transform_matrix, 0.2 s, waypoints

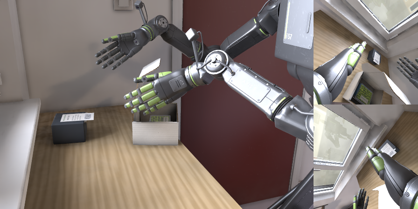R 641 -126 329, 25 96 -10, 84 -26 -48, 29, tips 55 104 74, 27 143 97, 4 153 102, -18 145 98, -40 122 85. L 546 17 233, 38 -88 -29, -82 -46 34, 30, tips 55 -104 75, 27 -144 96, 4 -153 102, -17 -145 97, -39 -120 88. Base. Camera 614 893 458, -9 -95 -31, -100 9 -1
right matrix: 0.490 0.836 0.246 0.641 -0.034 -0.264 0.964 -0.126 0.871 -0.481 -0.101 0.329; gripper: 0.029; thumb: 0.055 0.104 0.074; index: 0.027 0.143 0.097; middle: 0.004 0.153 0.102; ring: -0.018 0.145 0.098; little: -0.040 0.122 0.085
left matrix: 0.430 -0.820 0.379 0.546 -0.112 -0.465 -0.878 0.017 0.896 0.335 -0.292 0.233; gripper: 0.030; thumb: 0.055 -0.104 0.075; index: 0.027 -0.144 0.096; middle: 0.004 -0.153 0.102; ring: -0.017 -0.145 0.097; little: -0.039 -0.120 0.088
base: 0.000 0.000 0.000

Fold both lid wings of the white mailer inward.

right matrix: 0.454 0.881 0.130 0.657 0.066 -0.179 0.982 -0.155 0.888 -0.437 -0.140 0.334; gripper: 0.030; thumb: 0.056 0.104 0.075; index: 0.027 0.144 0.097; middle: 0.004 0.153 0.103; ring: -0.017 0.145 0.097; little: -0.040 0.123 0.085
left matrix: 0.388 -0.873 0.295 0.522 -0.263 -0.412 -0.873 0.031 0.883 0.261 -0.389 0.223; gripper: 0.029; thumb: 0.056 -0.104 0.075; middle: 0.004 -0.152 0.102; little: -0.041 -0.123 0.085
